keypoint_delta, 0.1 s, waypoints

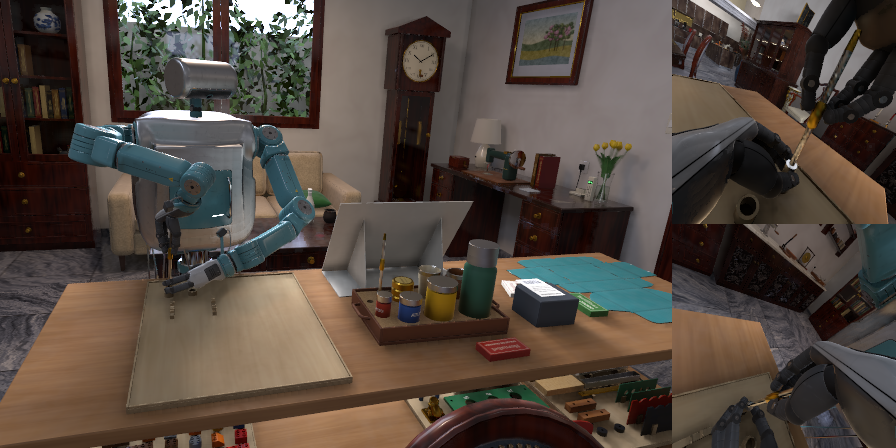R -408 426 1159, 0 100 0, -80 0 60, 10, tips 15 30 125, 24 55 126, 6 55 126. L -409 526 1156, -90 42 13, 14 0 99, 9, tips 15 -35 124, 24 -57 125, 7 -60 125. Base. Camera 1391, 2 28 96, 100 -6 0

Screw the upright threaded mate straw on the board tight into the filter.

R499500500494500505509500494t501505499i499497499m500498500 L500500500498500491501500508t501481493i498508497m499508497 B500500500
